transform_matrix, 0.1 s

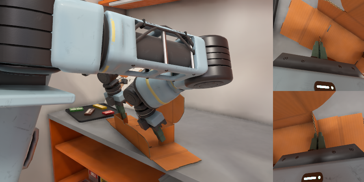R 537 -73 33, 47 -12 -87, -25 -97 0, 2. L 555 169 57, 33 -3 -94, -1 -100 3, 2. Base. Camera -49 -559 361, 67 71 -20, 73 -69 -1
right matrix: 0.846 -0.251 0.471 0.537 -0.218 -0.968 -0.125 -0.073 0.487 0.003 -0.873 0.033; gripper: 0.002
left matrix: 0.945 -0.012 0.328 0.555 0.000 -0.999 -0.034 0.169 0.328 0.032 -0.944 0.057; gripper: 0.002
base: 0.000 0.000 0.000

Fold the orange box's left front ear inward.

right matrix: 0.855 -0.239 0.460 0.535 -0.208 -0.971 -0.118 -0.073 0.475 0.005 -0.880 0.024; gripper: 0.000
left matrix: 0.929 -0.163 0.332 0.556 -0.151 -0.987 -0.064 0.157 0.338 0.009 -0.941 0.056; gripper: 0.000
